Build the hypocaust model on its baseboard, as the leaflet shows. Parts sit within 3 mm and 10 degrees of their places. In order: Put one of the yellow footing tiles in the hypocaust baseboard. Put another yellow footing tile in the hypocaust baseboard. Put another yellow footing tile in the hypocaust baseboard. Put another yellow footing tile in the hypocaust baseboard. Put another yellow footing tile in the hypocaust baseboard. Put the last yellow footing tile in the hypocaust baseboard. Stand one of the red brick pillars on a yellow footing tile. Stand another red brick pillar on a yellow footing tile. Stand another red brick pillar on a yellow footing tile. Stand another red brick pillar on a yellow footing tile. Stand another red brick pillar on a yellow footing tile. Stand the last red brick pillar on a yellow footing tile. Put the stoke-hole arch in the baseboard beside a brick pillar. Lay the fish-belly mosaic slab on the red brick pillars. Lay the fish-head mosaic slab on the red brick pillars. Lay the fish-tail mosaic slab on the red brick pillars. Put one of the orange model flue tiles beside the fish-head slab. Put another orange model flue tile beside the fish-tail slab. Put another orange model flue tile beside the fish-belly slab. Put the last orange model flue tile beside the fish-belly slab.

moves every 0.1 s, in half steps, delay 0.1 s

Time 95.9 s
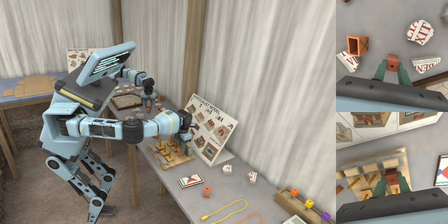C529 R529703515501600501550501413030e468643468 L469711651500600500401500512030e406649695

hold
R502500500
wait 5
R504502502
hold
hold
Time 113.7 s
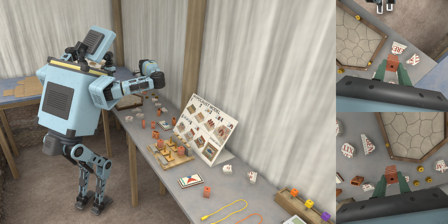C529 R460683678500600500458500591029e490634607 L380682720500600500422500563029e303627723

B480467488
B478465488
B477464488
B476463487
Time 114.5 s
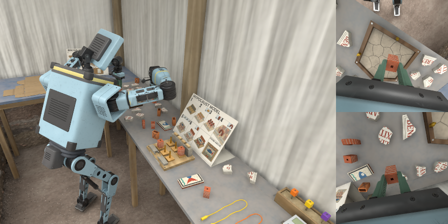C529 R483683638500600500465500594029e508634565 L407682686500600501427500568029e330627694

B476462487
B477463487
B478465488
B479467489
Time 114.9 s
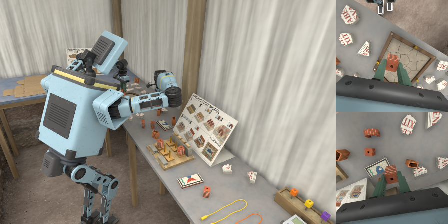C529 R494683616500600500469500595029e516634542 L420682666500600501430500571029e344627678

B481469490
B482472490
B484475491
B486477492
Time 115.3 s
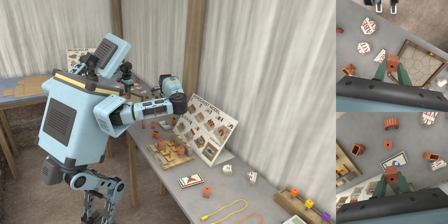C529 R503683597500600500472500596029e522634522 L430682650500600501432499573029e354627664

B488480493
B490484494
B492487496
B494491497
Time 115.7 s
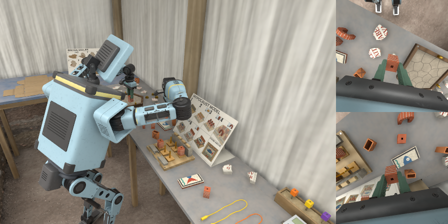C529 R508683585500600500474500596029e526634510 L436682639500600501434499575029e361627655

B497495498
B499498499
B499498500
B499495499
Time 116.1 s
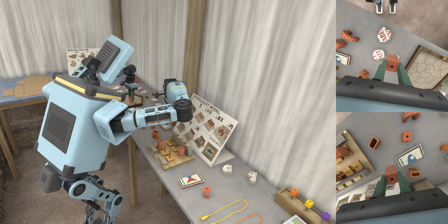C529 R509683581500600500474500597029e527634506 L438682636500600501434500575029e363627652

B498491497
B497487496
B496484495
B495481495
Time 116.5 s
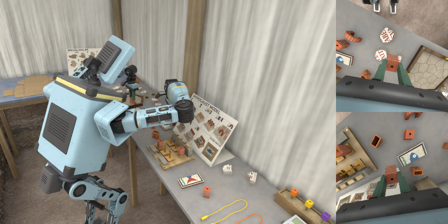C529 R512683578500600500475500597029e529634502 L441682633500600500435500576029e366627650

B494479494
B493476493
B493473492
B493471491
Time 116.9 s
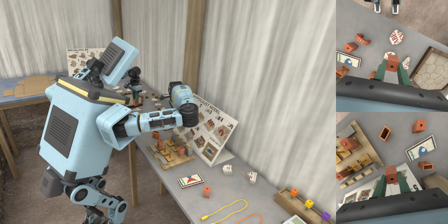C529 R518683568500600500477500597029e534634492 L449682625500600500436500577029e374627643

B492469491
B491467490
B491465490
B490463489
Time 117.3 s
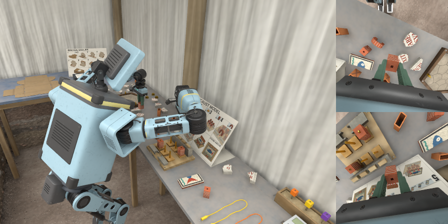C529 R528683553500600500480500598029e542634477 L460682612500600500438500579029e386627632

B490462489
B490462488
B490461488
B489461488
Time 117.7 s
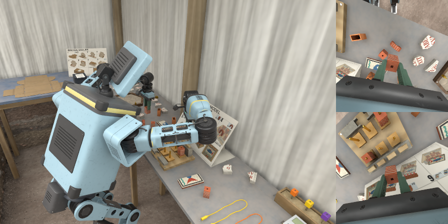C529 R540683535500600500483500599029e550634458 L473682596500600501441500581029e400627619

B489461489
B490461489
B490462489
B490463489
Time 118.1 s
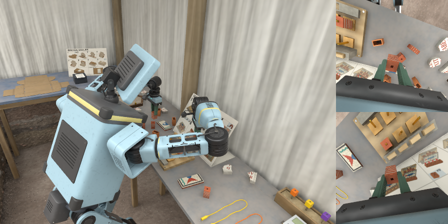C529 R550683515500600500486500599029e559634439 L486682579500600501444500583029e414627604

B491464489
B491465489
B491467490
B492469491
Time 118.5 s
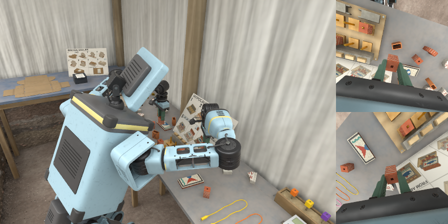C529 R560683497500600500490500599029e566634420 L498682562500600501446500584029e427627590

B493472492
B493474492
B494477493
B495479494
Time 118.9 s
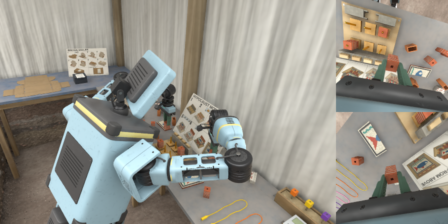C529 R567683482500600500492500600029e571634405 L507682549500600501449500586029e436627579

B495482495
B496485495
B497489496
B498492498
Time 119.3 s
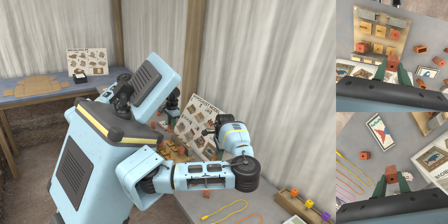C529 R572683472500600500494500600029e574634395 L513682540500600501450499587029e442627571

B499495499
hold
hold
hold
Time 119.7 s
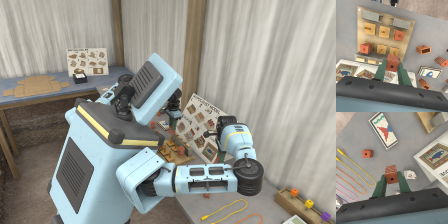C529 R573683470500600500494500600029e575634393 L515682538500600501451500587029e444627569

hold
hold
hold
hold
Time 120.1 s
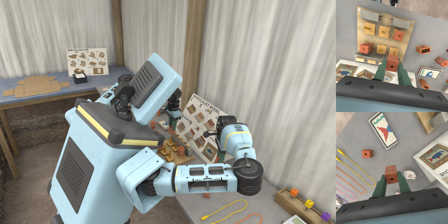C529 R573683470500600500494500600029e575634393 L514682538500600501450500587029e444627569

L496512506
L493526512500498500500
L495536512
L498540506
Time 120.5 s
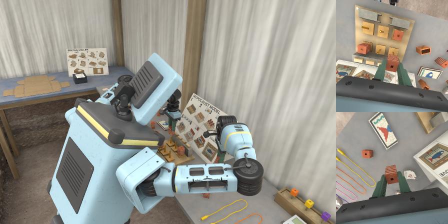C529 R573683470500600500494500600029e575634393 L514685539500600501450500587029e443629570

L498536502
L498530500
L500544500
L500558500
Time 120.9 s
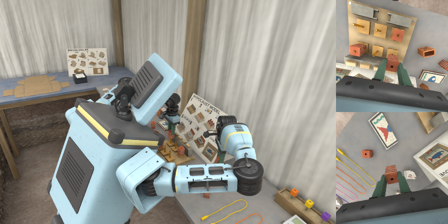C529 R573683470500600500494500600029e575634393 L513693540500600501450500586029e443633571

L500552500
L500532500500500500510
L500516500500498500509
hold
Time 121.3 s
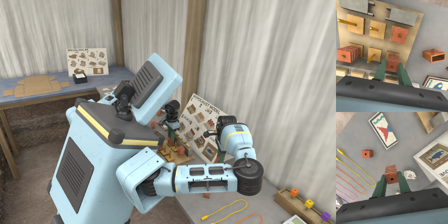C529 R573683470500600500494500600029e575634393 L513703540500600501450499586034e444638571

hold
hold
hold
R488500507500498500500 L500486500e500486498
R473500516500494498500 L498472500500500500506
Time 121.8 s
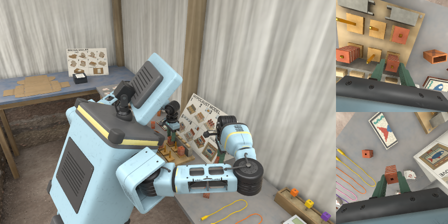C529 R573683470500600500494500600029e575634393 L513703540500600500449500586038e444638571

R450500529502488496500 L496456506500496500500
R431502542502484496500 L491450515500490500500
R419502549502482496500 L482462533500480500500
R412502552502480496500e496488564 L473482546500470500500
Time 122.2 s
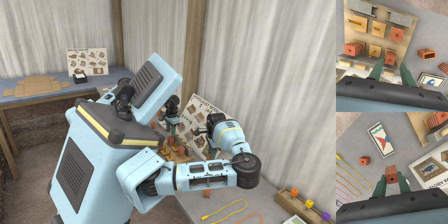C529 R561683477502600501485499599029e575633399 L512694542500600501444500583044e442634572

R410502554502480496500e491486574 L466494556500466500500
R410500554502480496500e485484581 L464498558500466500500
R410502552502480496500e481484581 L464502560500466500500
R410502552502480494500 L464504560500466500500
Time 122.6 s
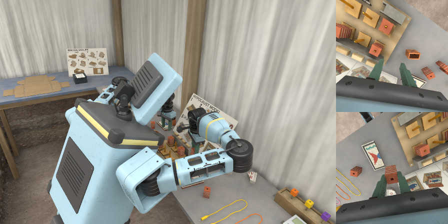C529 R542684488506600503470499595029e573630415 L505693554500600500426500567044e432633575

R410502552502480494500 L464504562500466500500
R412502552502482496500 L464508562500466500500e455500509
R417504551502482496500 L464508560500466500500
R425506543502482496500 L464506560500466500500
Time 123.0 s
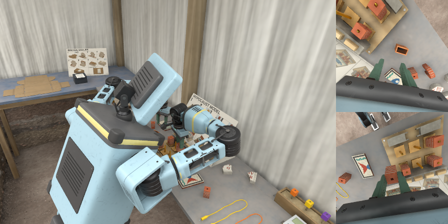C529 R523684500509599506457499590029e567628434 L497694568500600500411500546044e422634577

R446512531500488496500 L464506560500466500500
R469514518500494498500 L466506560500466500500
R488510507 L466506560500466500500
L466506560500466500500
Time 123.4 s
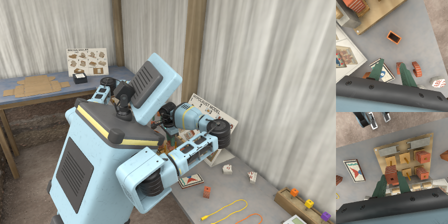C529 R512687506511599507450500586029e560628446 L489695581500600500402500521044e413636578

L468508554500468500500
L471512546502472500500e482500501
L480514535502480500500
L487514521500488500500
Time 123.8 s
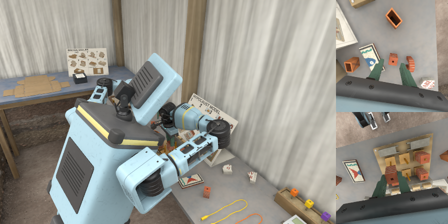C529 R512687506511599507450500586029e560628446 L483698592500600500400500499044e408637578

L493510510
hold
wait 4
L502500500
hold
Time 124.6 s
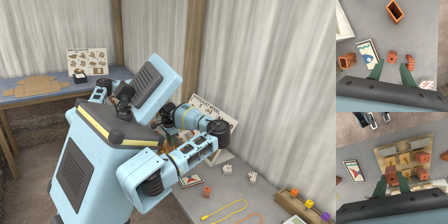C529 R512687506511599507450500586029e560628446 L482699594500600500400500495044e406638578

hold
hold
R500510498 L500516498
R498518496 L502532498
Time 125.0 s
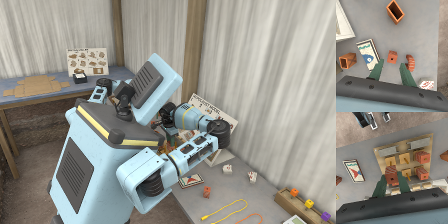C529 R512687506511599507450500586029e560628446 L482699594500600500400500495044e407638578

R498520498 L502550498
R500520500 L500556500500498500478
R500526500e498506504 L500546500
R500534498 L500526500
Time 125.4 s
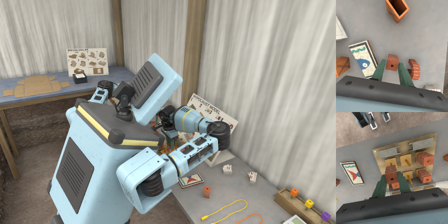C529 R512692505511599507450500587029e560631447 L482710593500600500400500495030e408642579

R500544500500498500500 L500516500
R500554500
R500542500
R500526500498500500510
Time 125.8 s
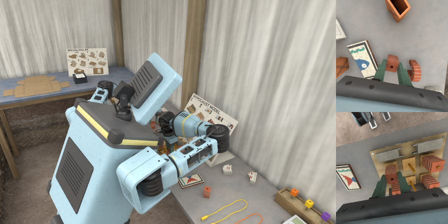C529 R512701505511599507449500586029e561635448 L482710593500600500400500495030e408642579

R500512500498500500509
hold
hold
hold
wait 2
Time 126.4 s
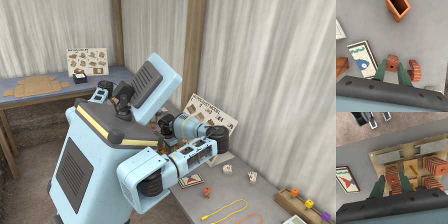C529 R512704505511599506449500586038e561637448 L482710593500600500400500495030e408642579

hold
R504500504
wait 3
R500492502 L500502500
R502482502 L500486500
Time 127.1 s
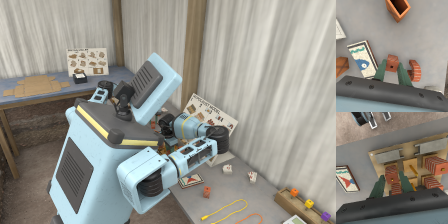C529 R512703505511599506449500586038e561637448 L482710593500600501400500495030e408642579

R502466498 L504456496500502500500
R505454492500502500506 L509430489500506500500
R513460481500510502500 L518434467500518500500
R524476470502516502500 L529454448500528500500
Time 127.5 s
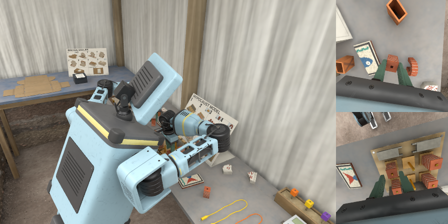C529 R513697505511599506450500586042e561633447 L483702593500600500400500497030e408639579

R537492454502520504500 L538468434500534502500e532478498
R546500441500524504500 L545470427500534502500e540478499
R550504435500524504500 L545472423500534500500e544482495
R548504435500524504500 L545474425500536500500e547482493
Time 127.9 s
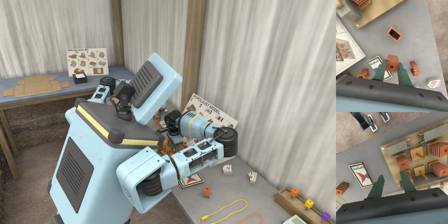C529 R520694495509599506463498593044e567632436 L491694579500600500402500520030e414635578

R548504435500524504500 L545472427500536500500e551482491
R548504435500524504500 L545474425500536500500e551482489
R548502435498524504500 L545474425500534500500e555480486
R548504435498526504500e514506415 L545476425498534500500
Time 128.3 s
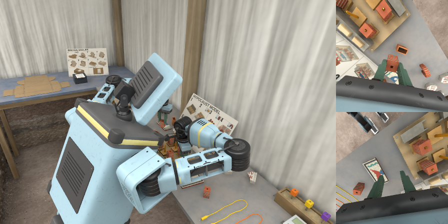C529 R531694481507600505480497598044e573633417 L500688563500600501411500545030e425631576

R550504435498526504500e510504408 L545482425498536500500
R550504437500524504500e504506406 L545490423500536500500
R548504437500524504500 L545498421500536500500
R548504435498524504500 L545502423500534500500
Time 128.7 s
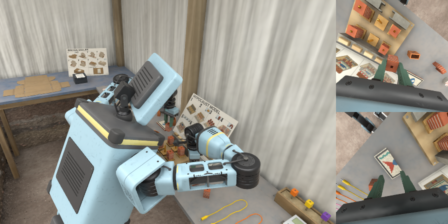C529 R541695467505600503499497600044e575635398 L510684546500600501426499567030e438628572

R548504435498524504500 L543504429500532500500
R548504437498524504500 L538506438500530500500
R542508445498522504500 L525514456498522500500
R533512456498518504500 L514518475498512500500
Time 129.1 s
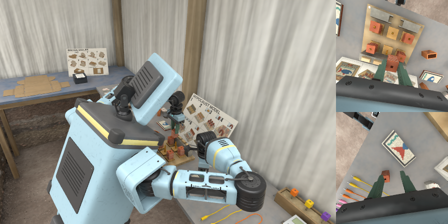C529 R552696453502600501517498598044e573638378 L519685531500600501445499583030e451628566

R522512471498510502500 L507512490
R513512483498504500500
hold
hold
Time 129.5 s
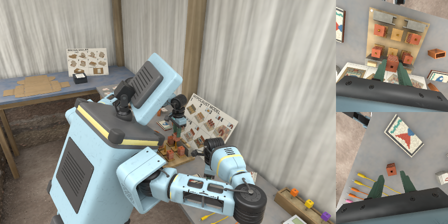C529 R557698446500600500526500597044e570641370 L521687527500600500449500586030e454630564

R500500500
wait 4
R498500500
hold
hold
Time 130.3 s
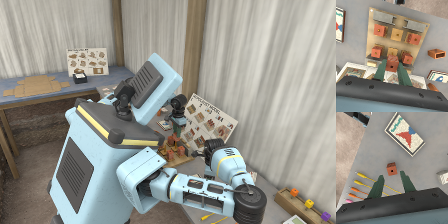C529 R557699446500600500526500597044e570641370 L521687528500600500449500586030e454630564

hold
R500516500 L498510500
R502532500e502502500 L496520500
R502550500 L496526500e498506504
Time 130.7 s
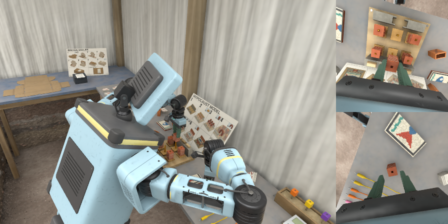C529 R557701446500600500526500597044e570642370 L521689527500600500449500586030e454630565

R500556500502500498478 L498528500
R500544500 L500542500
R500528498500500500500 L498560500500500500500
R500512500 L500550500
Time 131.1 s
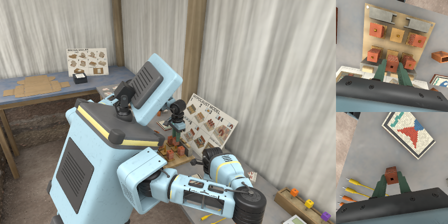C529 R557711446501600501526499597030e571644370 L520697527500600500449500586030e454633565

L500534500500500500510
L500518500500500500508
L500506500
hold
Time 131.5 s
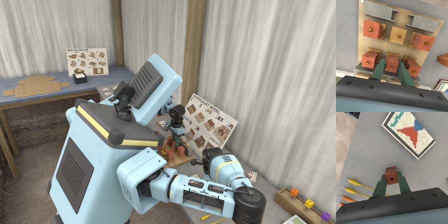C529 R557711446501600501526499597029e571644370 L520703527500600500449500586038e454637566

L502500500
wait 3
R500498500 L502490500
R500482502 L500478502
R496454506500498500500 L498462504500498500500
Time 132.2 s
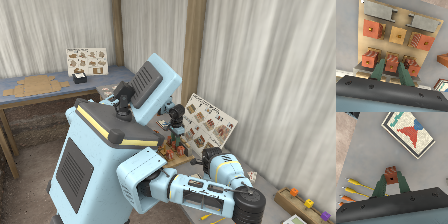C529 R557711446501600501526499597029e571644370 L520703527500600500449500586038e454637566

R489436515500494500500 L491452507500496500494
R474444536500486500500 L483460521500488500500
R458462559500480500500 L472478536500478500500
R447474575500476500500 L461494550500472500500e448490525
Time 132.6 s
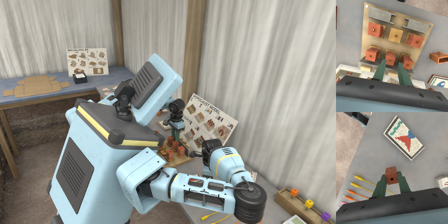C529 R555700450501600501521499598029e572640374 L519694529500600500445500584032e451633567

R441478580500476500500 L454500557500470500500e442492526
R439478582500476500500 L452502559500470502500
R441478582500474502500 L452502559500470502500
R441478580500474502500e491478610 L452502559500470500500
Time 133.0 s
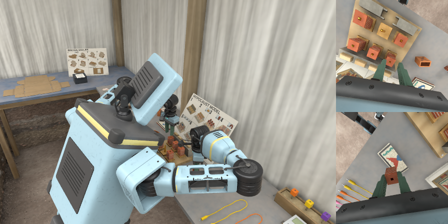C529 R542695466501600500503500600029e575635397 L509693541500600500429500570032e439632572

R441480580500474500500e485478605 L452502559500470500500
R441478580502474500500e477482603 L452502559500470500500
R441478580502474500500e472486598 L452502559500470500500
R441480580500476500500e466486598 L452500557500470500500
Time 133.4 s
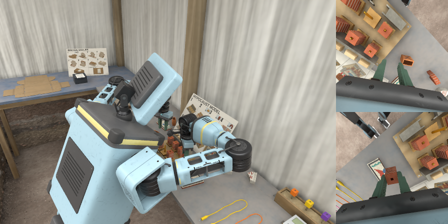C529 R529690484500600500483500599029e573631420 L499694554500600500415500552032e426633576

R441484582500476500500e460490594 L450502557500470500500
R441488582500474500500e456496589 L450504559500470500500
R441492582502474500500e452500585 L452502559500470500500
R443496576502476500500e447504581 L454502559500470500500
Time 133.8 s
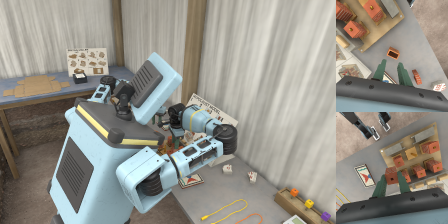C529 R517686502500600500465501594029e564629441 L488694567501600500405501531032e412634578

R447500569500478500500e450502567 L452502559500470500500
R463508550500484500500 L452502559502470502500
R480512529502492500500 L452500559502470502500
R493510512 L452502557500470500500
